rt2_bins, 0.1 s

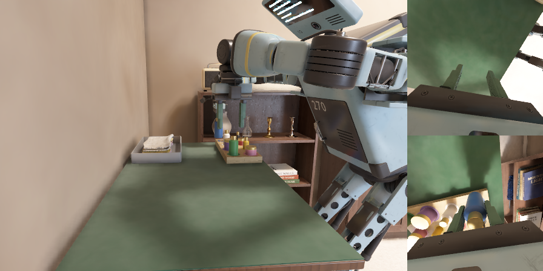R 459 -398 110, 1 1 -100, 0 -100 -1, 43. L 498 153 212, 0 -1 -100, -99 -10 0, 55. Base. Camera 643 916 338, -8 -98 -21, -100 8 0

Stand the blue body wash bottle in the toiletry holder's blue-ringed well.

0 122 128 127 128 128 128 162 128 128 128 128 128 128 127 128 128 128
